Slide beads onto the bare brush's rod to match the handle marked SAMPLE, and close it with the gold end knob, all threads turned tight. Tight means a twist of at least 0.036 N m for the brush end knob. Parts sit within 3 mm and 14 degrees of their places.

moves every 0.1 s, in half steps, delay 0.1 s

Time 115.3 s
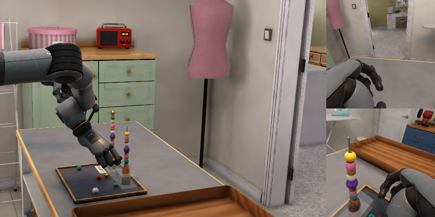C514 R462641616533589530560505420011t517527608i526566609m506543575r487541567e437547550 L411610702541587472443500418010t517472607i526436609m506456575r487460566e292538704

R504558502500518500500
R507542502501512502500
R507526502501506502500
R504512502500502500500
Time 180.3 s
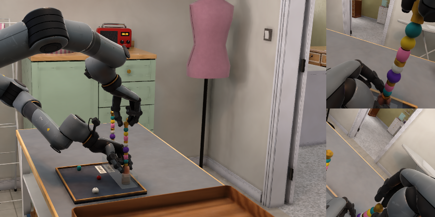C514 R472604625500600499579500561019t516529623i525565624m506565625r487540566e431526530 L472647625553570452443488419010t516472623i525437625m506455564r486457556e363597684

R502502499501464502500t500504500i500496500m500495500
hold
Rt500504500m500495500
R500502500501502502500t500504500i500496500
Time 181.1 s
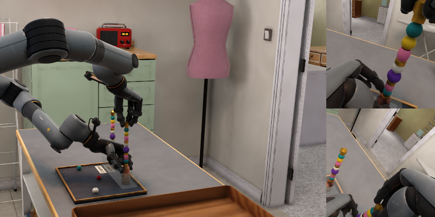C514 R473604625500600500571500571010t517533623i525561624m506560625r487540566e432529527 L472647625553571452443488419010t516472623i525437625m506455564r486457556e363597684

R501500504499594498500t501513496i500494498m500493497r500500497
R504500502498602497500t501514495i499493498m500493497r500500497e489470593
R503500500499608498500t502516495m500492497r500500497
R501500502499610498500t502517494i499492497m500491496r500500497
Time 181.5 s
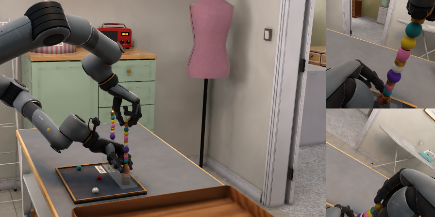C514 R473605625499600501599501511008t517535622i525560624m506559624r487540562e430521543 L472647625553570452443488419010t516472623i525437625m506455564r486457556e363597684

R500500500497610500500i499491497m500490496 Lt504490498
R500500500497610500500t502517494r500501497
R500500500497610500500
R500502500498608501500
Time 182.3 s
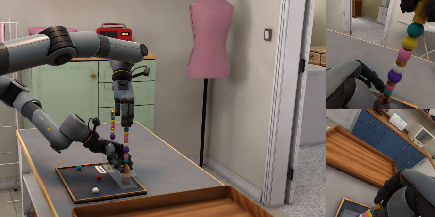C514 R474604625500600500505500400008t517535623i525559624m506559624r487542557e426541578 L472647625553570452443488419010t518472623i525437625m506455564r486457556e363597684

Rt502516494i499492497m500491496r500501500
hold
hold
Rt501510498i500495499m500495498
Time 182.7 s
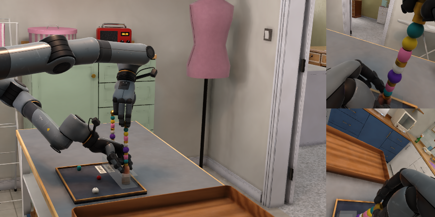C514 R474604625500600500488500401008t517535623i525559624m506559624r486543557e426546581 L472647625553570452443488419010t517472623i525437625m506455564r486457556e363597684

R500502500499494498500t500502500i500499500m500499500
R500502500500468497500t500499500i500501500m500501500r500499500
R500502500502438499500t500499500i500501500m500501500
R497500500501418502500t500498500i500502500m500502500e507430454
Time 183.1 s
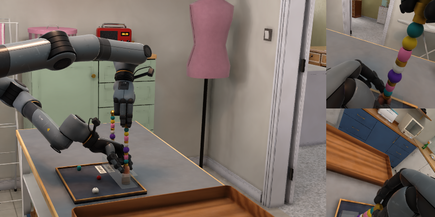C514 R474604625501600500505500400011t517533623i525561624m506560625r487542557e426543579 L472647625553570452443488419010t518473623i525437625m506455564r486457556e363597684

R497500500500410500500t500498500i500503500m500503500
R498500501500406500500t500498499
R498500501500406500500
R497500500500408500500i500500499 Lt502489497
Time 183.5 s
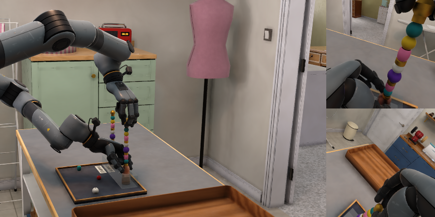C514 R474605626500600500568500427016t517531623i525563624m506563625r487542557e428528567 L472647625553570452443488419010t518472623i525437625m506455564r486457556e363597684

R496500498500408500500i500499500m500501500
R499500498501406502500t500499501i500501500m500502500r500499505
R499502498501406502500e504486415
R498502497501408502500t500499501r500500506
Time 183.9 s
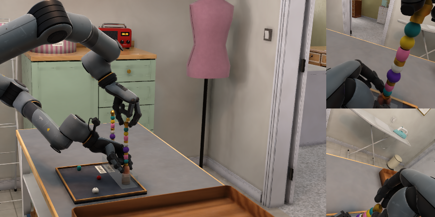C514 R473604625500600500599500489017t517530623i525564624m506564625r487541559e429521551 L472647625553570452443488419010t517472623i525437625m506455564r486457556e363597684

R498502497501408502500r500499505
R500502497501412502500r500499504
R502502496503418500500r500499503
R502502496503428500500
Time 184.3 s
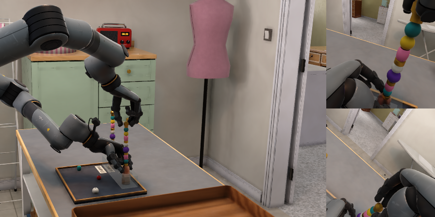C514 R472604625500600499584501555019t516529623i525564624m506565625r487540565e431524533 L472647625553570452443488419010t517472623i525437625m506455564r486457556e363597684

R503502498501442502500t500501500m500498499
R502502499501466502500t500505500i500497500m500494499
R502504499501488502500m500495500
Rt500504500i500497500m500496500
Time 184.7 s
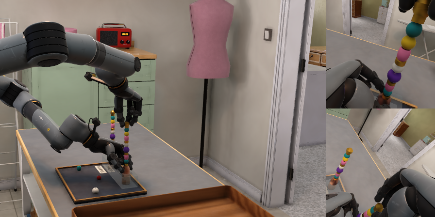C514 R473604625500600500559500581014t516531623i525563624m506562624r487540566e432532524 L472647625553570452443488419010t517472623i525437625m506455564r486457556e363597684

R500502500500504500500t500503500i500497500m500500501
R500502500500520500500t500499500i500496500m500501500e496476514
R498502501500542500500t501506498i500499499m500497498
R497502502498564501500t502513496i500496499m500493497r500500498
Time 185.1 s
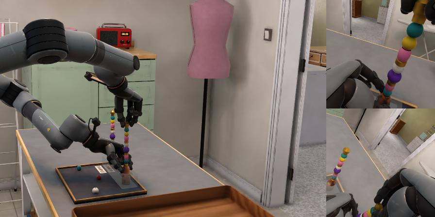C514 R473605625500600500567500575012t516532624i525560625m506561625r487540566e432531525 L472647625553571452443488419010t517472623i525437625m506455564r486457556e363597684

R500502503498580501500t502516495i500496498m500492497r500500497
R502500503499590498500t502517494i499493498m500492497
R502500503499598498500t502518493i499492497m500491496r500500497e490472590
R501500502499608498500r500500497
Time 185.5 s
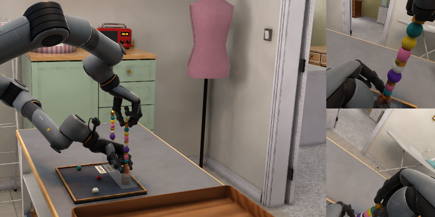C514 R473605625499600501597501523008t517535623i525561624m506559624r487540563e430522537 L472647625553570452443488419010t517472623i525437625m506455564r486457556e363597684

R501500502499610498500
R501500502497610500500r500500497
R500500500497608500500
R500502500497610500500
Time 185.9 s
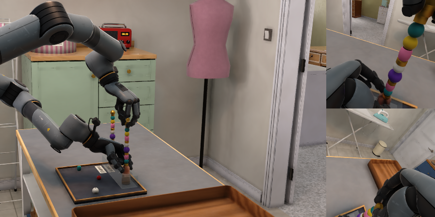C514 R474605625500600501583501444008t517536623i525561624m506559624r487540560e428523558 L472647625553570452443488419010t517472623i525437625m506455564r486457556e363597684

R500502500498612501500r500501498
R499502498500606500500
R499502498499594498500
R499502498498576501500t501517494r500501499
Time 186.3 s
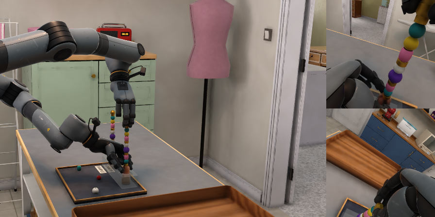C514 R474605625501600501516500401007t517536623i525561624m506559624r487541558e427536574 L472647625553570452443488419010t517472623i525437625m506455564r486457556e363597684

R499500498498542501500
R499500498500512500500
Rr500501499
hold
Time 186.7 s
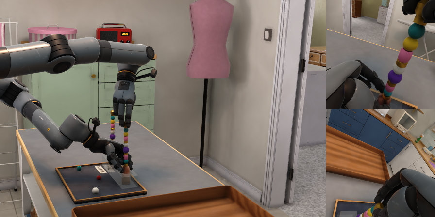C514 R474605625500600500488500401008t517536623i525561624m506559624r487542557e426545581 L472647625553570452443488419010t517472623i525437625m506455564r486457556e363597684

Rt501511496i500495498m500494497
Rt500503499i500499499m500498499r500500501
R500500500500490500500t500499500i500501500m500501500r500499501
R500500500500462500500t500499500i500501500m500501500
R500500500500434500500t500498500i500502500m500502500
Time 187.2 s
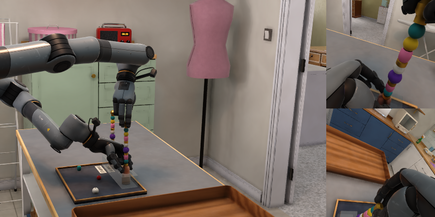C514 R474605625500600500492500400010t517534623i525562624m506560624r487542557e426544580 L472647625553570452443488419010t517472623i525437625m506455564r486457556e363597684

R498500501500416500500t500498500i500503500m500503500e502428455
R498500501500410500500t500498500
R498500501500408500500i500501500
R498500501503406500500i500498500
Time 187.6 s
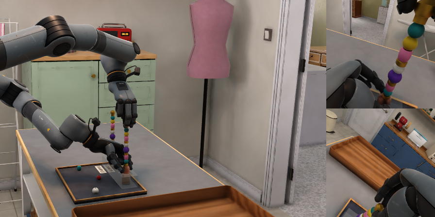C514 R474605625500600500548500412015t517532623i525564624m506563624r487542557e427531571 L472647625553570452443488419010t517472623i525437625m506455564r486457556e363597684

R497500500501406502500
R496500498500406500500
R497500500500406500500
R497500500501408502500e504488418
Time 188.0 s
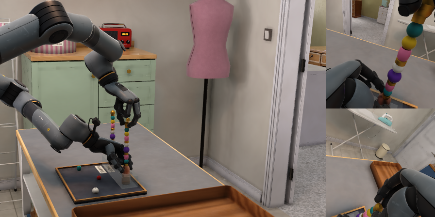C514 R473605625500600500594500467015t517531623i525563624m506564624r487542557e428521555 L472647625553570452443488419010t517472623i525437625m506455564r486457556e363597684

R499502498501408502500t500499500m500501500r500500501
R500502497503408500500i500501500r500499503
R500502497503414500500
R501502494501420502500t500499500r500499504
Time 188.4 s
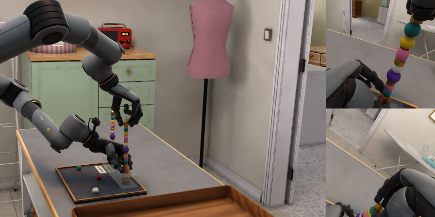C514 R473604625500600499593500536016t517531623i525563624m506564624r487541558e430522537 L471647625553570452443488419010t517472623i525437625m506455564r486457556e363597684

R502502496501432502500i500501501r500500505
R503502498501446502500t500501501m500498500r500500506
R502502499501470502500t500504501i500497501m500495500
Ri500495500
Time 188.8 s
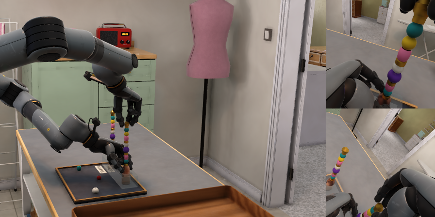C514 R473604625500600499562500578018t516530623i525564625m506564625r487540564e432531525 L472647625553570452443488419010t517472623i525437625m506455564r486457556e363597684

Rt500503500i500497500m500498500
R500504500500504500500t501506498i500497499m500498499
R500504500500524500500t501512496i500495498m500495498r500500497
R498502501500546500500t501513496i500494498m500494498e490456533
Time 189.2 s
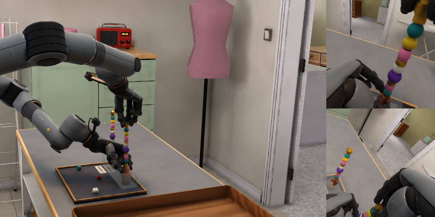C514 R473604625500600500560500580011t517533624i525561625m506561625r487541566e432532524 L472647625553570452443488419010t517472623i525437625m506455564r486457556e363597684

R498502504498566501500t501513496i499493498m500493497r500500497
R500502503498580501500t502516494i499492497m500492496r500500497
R501500502499592498500t502515495r500500497
R503500500499602498500m500493497e488472594
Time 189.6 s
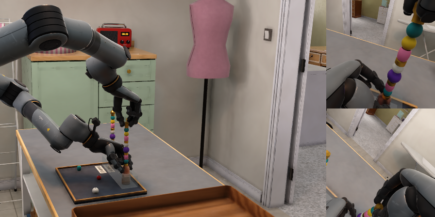C514 R473605625499600500589501545008t516535623i525560624m506560624r487541563e430523534 L472647625553570452443488419010t517472623i525437625m506455564r486457556e363597684

R501500502499608498500t502516495r500500497
R500500503499610498500
R501502502497612500500
R501502502497612500500t502515495r500501498
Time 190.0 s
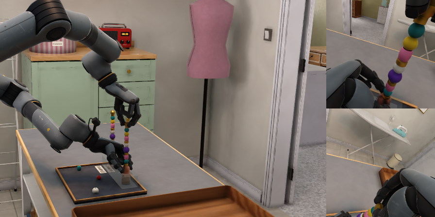C514 R473605625500600501595501468008t516535623i525560624m506560624r487541559e428520554 L472647625553570452443488419010t517472623i525437625m506455564r486457556e363597684

R500502500497612500500
R499502498498608501500t502514495i499493498
R499502498498602501500r500501499
R499502498500594500500t502513496
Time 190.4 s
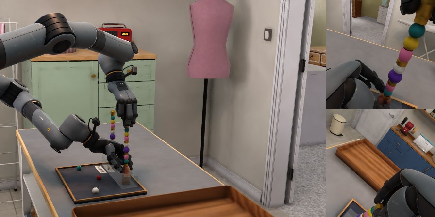C514 R474605625500600500539500408008t516535623i525560624m506560624r487542557e427532572 L472647625553570452443488419010t517472623i525437625m506455564r486457556e363597684

R499502498500572500500r500501499
R499502498498534501500
Rt502512496
Rm500494497
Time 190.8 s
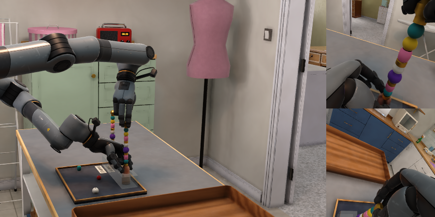C514 R474604625500600500489500401008t516535623i525560624m506560624r486543556e425545581 L472647625553570452443488419010t517472623i525437625m506455564r486457556e363597684

Ri500494498
hold
Rt502510497i500495498m500495498
Rt501504499i500498499m500498499
R500502500500496497500t500499500i500501500m500501500
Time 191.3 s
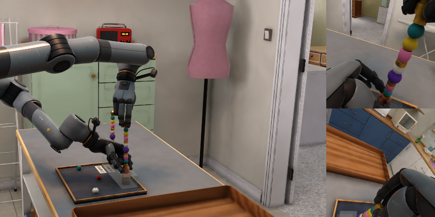C514 R474605625500600500489500401008t517535623i525560624m506560624r486543556e425545581 L472647625553570452443488419010t517472623i525437625m506455564r486457556e363597684

R500502500500466497500t500499500i500501500m500501500
R501500502500432500500t500498500i500502500m500502500
R498500501500408500500t500498500i500502500m500503500e503422452
R498500501500398500500t500497500i500503500m500504500
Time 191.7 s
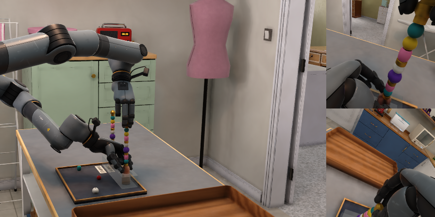C514 R474605625500600500524500403013t517533623i525562624m506562624r486543556e427538576 L472647625553570452443488419010t517472623i525437625m506455564r486457556e363597684

R497500500500394500500t500497500i500502500m500502500
R497500500501392502500
R497500500501392502500m500499500
R497500500500392500500
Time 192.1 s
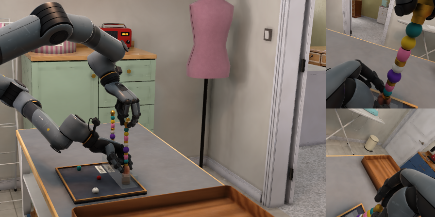C514 R474605625500600500587500451019t517529624i525564624m506565624r486543556e427523562 L472647625553570452443488419010t517472623i525437625m506455564r486457556e363597684

R497500500500390500500r500499504e505482404
R497502500501394502500m500501500r500499505
R498502497501400502500t500499500i500501500r500499505
R499504496501408502500r500499505
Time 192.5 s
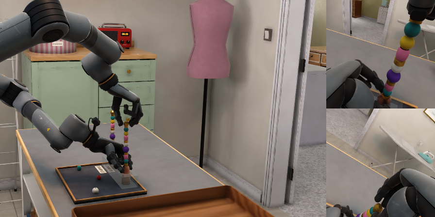C514 R473605625500600499595500530018t517529623i525564624m506564624r487542560e429520541 L471647625553570452443488419010t517472623i525437625m506455564r486457556e363597684

R502502496501418502500r500499505
R503502498503432500500r500499504
R504502499504452502500t500505500i500496500m500496500r500499503
R503502500502478503500
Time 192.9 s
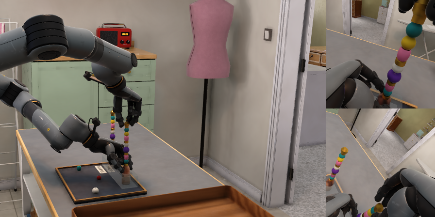C514 R473604625501600500563500577020t516529623i525565624m506565624r487540566e432529527 L472647625553570452443488419010t517472623i525437625m506455564r486457556e363597684

Ri500496500m500496500r500500501
Rt500504500i500496500m500496500
R499504498500514500500t501506498i500498499m500497499r500500499
R499504498500536500500t502514495i500494498m500495497r500500497e491464525
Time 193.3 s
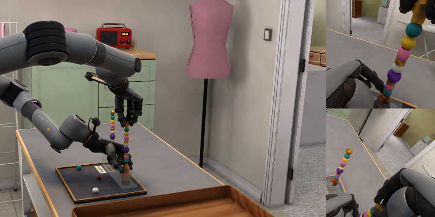C514 R473604625500600500560500580011t516533624i525561625m506561625r487540567e432532525 L472647625553570452443488419010t517472623i525437625m506455564r486457556e363597684

R498504501498558501500t502519493i499492497m500493496
R500502503498574501500m500492496r500500497
R501500504499586498500t502517494i499491497m500491497r500500497
R502500503499596498500r500500497
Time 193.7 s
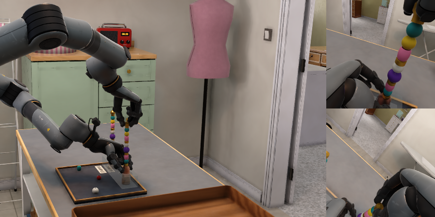C514 R473605625499600501589501545008t516536623i525560624m506560624r487540563e430523533 L472647625553570452443488419010t517472623i525437625m506455564r486457556e363597684

R501500502499606498500r500500497e487480600
R501502502497610500500r500500497
R501502502497612500500
R498502501497610500500r500501497 Lt502491498i499512496
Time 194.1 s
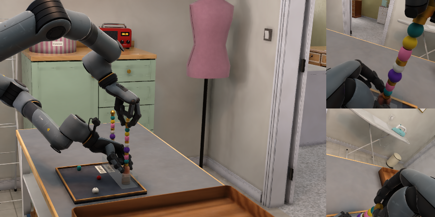C514 R474605625500600501595501468008t516535623i525560624m506560624r487540560e428520552 L472647625553570452443488419010t517472623i525437625m506455564r486457556e363597684

R500502500497610500500
R500502500498610501500
R499502498500610500500r500501499
R499502498500600500500
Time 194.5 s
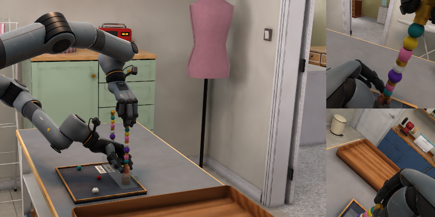C514 R474605625500600501539500408008t516535623i525560624m506560624r487541557e427530571 L472647625553570452443488419010t517472623i525437625m506455564r486457556e363597684

R499502498498584501500
R497502500498552501500
R499502498500518500500
hold
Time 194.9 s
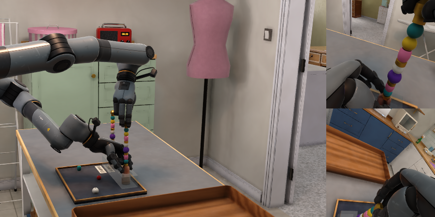C514 R474605625500600500488500401008t516535623i525560624m506560624r487542557e425545581 L472647625553570452443488419010t517473623i525437625m506455564r486457556e363597684

hold
R500502500
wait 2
R498504501
hold
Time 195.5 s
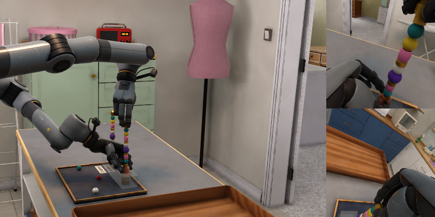C514 R474605625500600500488500401008t516535623i525560624m506560624r487542557e425545581 L472647625553570452443488419010t517473623i525437625m506455564r486457556e363597684

hold
Rt502514496i499493498m500493497r500501500
R500504500498494501500t501505499i500497500m500497499
R500504500500464500500t500499500i500501500m500501500r500499500
R501504502500430500500t500499500i500501500r500499500
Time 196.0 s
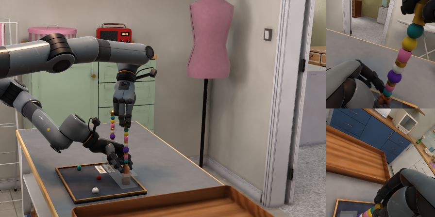C514 R474605625500600500494500400009t516535623i525560624m506560624r486543557e425545581 L472647625553570452443488419010t517473623i525437625m506455564r486457556e363597684

R500504500500406500500t500499500i500502500m500502500e503418449
R497500500500396500500t500498500i500503500m500503500
R496498498500392500500
R497498500501392502500i500501500m500502500
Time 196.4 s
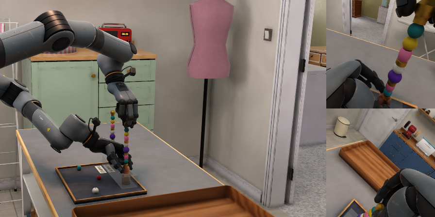C514 R474605625500600499561499421014t516532623i525563624m506563624r487542557e426529571 L472647625553570452443488419010t517473623i525437625m506455564r486457556e363597684

R497500500501392502500t500499499
R497500500500392500500i500499500
R496500498500392500500e505484404
R498500497501394502500
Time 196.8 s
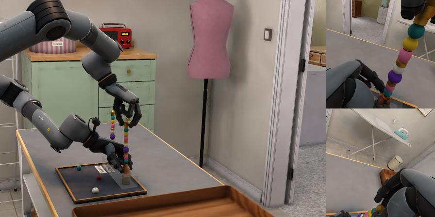C514 R473605625500600499600500492016t516531623i525563624m506564624r487542557e428520552 L472647625553570452443488419010t517473623i525437625m506455564r486457556e363597684

R498502497501400502500r500500502
R500504497502410503500t500500501i500501500r500499503
R502502496502420503500
R505502496503432500500t500499501r500499505
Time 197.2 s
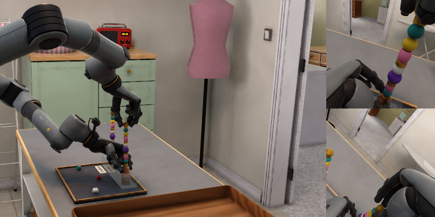C514 R472605625500600499579501561017t516530623i525563624m506564624r487541559e430523533 L472647625553570452443488419010t517473623i525437625m506455564r486457556e363597684

R503502498503454500500t501503500i500496500m500495500r500500507
Rt501504500e503514488
Rm500495500r500500504
Ri500500499m500499500
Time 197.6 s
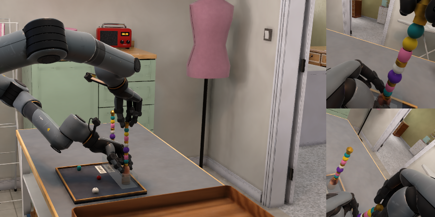C514 R473605625501600500560500580012t517532623i525560624m506561625r487541566e432531525 L472647625553570452443488419010t517473623i525437625m506455564r486457556e363597684

R500502500500514500500t501510497i500497499m500496498r500500498
R500502500500538500500t502517494i499493498m500493496r500500497
R498502501498560501500t502519493i499492498m500492496
R498502504498576501500i499490497m500490496r500500497
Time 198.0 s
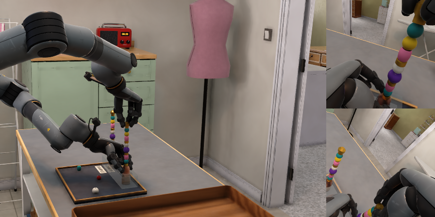C514 R473605625500600500574500568008t517535623i525560624m506560624r487540564e431527527 L472647625553571452443488419010t517473623i525437625m506455564r486457556e363597684

R501500504499586498500t501518494r500500497
R501500502499598498500e485468591
R503500500499606498500i499492497r500500497
R501500502499610498500t502517494m500491496
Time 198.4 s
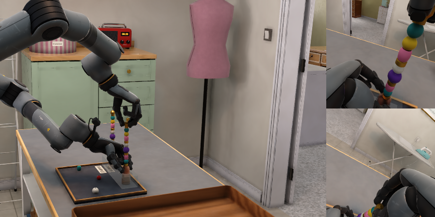C514 R473605625499600501600501506008t517535623i525559624m506559624r487540561e428519543 L472647625553570452443488419010t517473623i525437625m506455564r486457556e363597684

R501502502497610500500t502515494i499493497m500492496r500501497
R500502500497610500500t502514495i500494498
R500500500497610500500t502513495r500501498
R500500500498610501500t502514495r500501498
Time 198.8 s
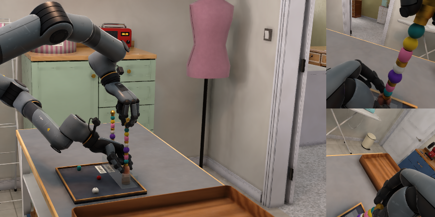C514 R474605625500600500572500430008t517535623i525559624m506560624r487541558e427523563 L472647625553570452443488419010t517473623i525437625m506455564r486457556e363597684

R499502498498608501500t502515495i499493498
R499502498498600501500
R497502500500584500500t501516494r500501500
R497502500500548500500
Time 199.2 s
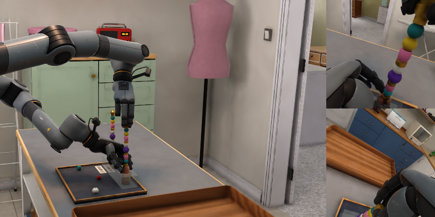C514 R474605625500600500502500400008t517535623i525559624m506560624r486542556e426539578 L472647625553570452443488419010t517473623i525437625m506455564r486457556e363597684

R499500498500516500500t501515495
Rt502512496i500494498m500493497
Rt501509497i500496498m500494497
hold
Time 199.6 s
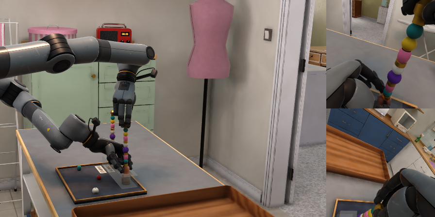C514 R474605625500600500488500401008t517535623i525559624m506560624r486543557e425545581 L472647625553570452443488419010t517473623i525437625m506455564r486457556e363597684

hold
Rt501511497i500495499
Rt501512496m500493497
Ri500494498
Lt503489498i499510497
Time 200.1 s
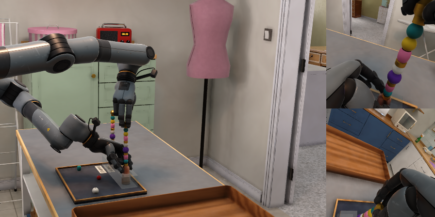C514 R474605625500600500488500401008t517535623i525559624m506560624r486543557e425545581 L472647625553570452443488419010t517473623i525437625m506455564r486457556e363597684

R500498500
hold
R499500498t501506498i500497499m500496498
R499500498499500498500t501500500i500500501m500499500
